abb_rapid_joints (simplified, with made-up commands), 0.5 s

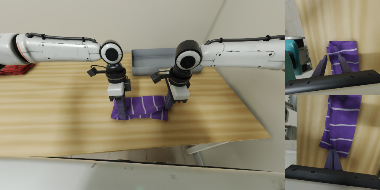R joints 98 33 -101 113 94 -82 -18, 394 -106 32, 0 0 -100, 99 13 0, 2. L joints 97 32 -101 108 110 -84 -11, 346 100 32, -29 -4 -96, 95 12 -29, 45. Torso joints 273. Base. Head 3 53. Camera 144 4 434, 60 3 -80, 5 -100 0
T_ROB_R: MoveAbsJ [98.3,32.8,-100.8,112.9,94.2,-81.8,-18.2], v10, fine, tool0;
T_ROB_R: g_MoveTo 1.9;
T_ROB_L: MoveAbsJ [96.7,32.5,-101.3,107.6,110.0,-83.6,-10.8], v10, fine, tool0;
T_ROB_L: g_MoveTo 45.0;
Set_torso [273.2];
Set_base [0.0,0.0,0.0];
Set_head [3.0,52.7];

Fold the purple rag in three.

T_ROB_R: MoveAbsJ [98.3,32.8,-100.8,112.8,94.2,-81.7,-18.2], v10, fine, tool0;
T_ROB_R: g_MoveTo 0.0;
T_ROB_L: MoveAbsJ [95.6,31.9,-101.8,106.5,109.3,-83.2,-11.5], v20, fine, tool0;
T_ROB_L: g_MoveTo 36.0;
Set_head [3.0,52.6];
